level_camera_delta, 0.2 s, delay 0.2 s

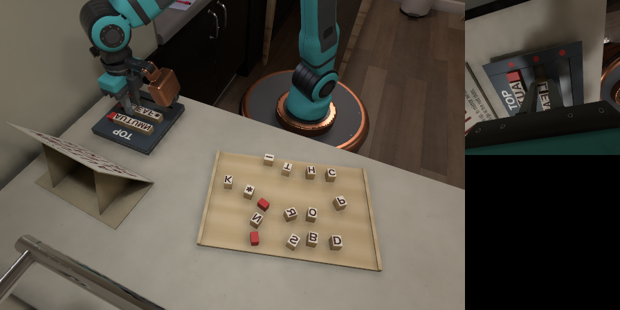R -256 544 582, 0 100 0, 42 0 91, 21. Camera 1363, 1 79 61, 100 -2 0

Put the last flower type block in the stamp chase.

R500496500500500500515
